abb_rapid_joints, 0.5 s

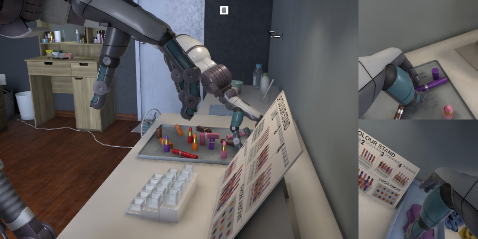R joints 112 75 -80 129 -116 75 -123, 622 -308 332, 0 0 -100, 100 0 0, 119, tips 21 -14 152, 30 130 154, 6 130 155. L joints 93 62 -94 97 54 -31 62, 763 316 33, 2 -31 -95, -100 -5 0, 13, tips 21 -35 153, 23 -81 155, 9 -54 93. Torso joints 474. Base. Camera 793 -796 462, -22 93 -30, 97 23 0
T_ROB_R: MoveAbsJ [112.1,74.9,-80.4,128.9,-115.7,75.1,-123.5], vmax, fine, tool0;
T_ROB_R: g_MoveTo 119.0;
T_ROB_R: Set_thumb [21.3,-13.6,151.9];
T_ROB_R: Set_index [29.9,129.6,153.6];
T_ROB_R: Set_middle [5.7,130.3,154.5];
T_ROB_L: MoveAbsJ [92.7,62.5,-94.5,97.1,53.8,-31.2,62.5], vmax, fine, tool0;
T_ROB_L: g_MoveTo 12.7;
T_ROB_L: Set_thumb [21.2,-34.7,153.3];
T_ROB_L: Set_index [23.2,-81.3,154.6];
T_ROB_L: Set_middle [8.6,-54.2,92.7];
Set_torso [474.2];
Set_base [0.0,0.0,0.0];

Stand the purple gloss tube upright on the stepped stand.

T_ROB_R: MoveAbsJ [112.0,74.8,-80.4,128.7,-115.7,75.1,-123.5], vmax, fine, tool0;
T_ROB_L: MoveAbsJ [91.9,62.1,-94.2,96.4,53.3,-30.9,62.6], vmax, fine, tool0;
T_ROB_L: g_MoveTo 12.6;
T_ROB_L: Set_thumb [21.2,-34.6,153.3];
T_ROB_L: Set_index [22.7,-80.7,155.3];
Set_base [-0.1,-0.1,0.0];
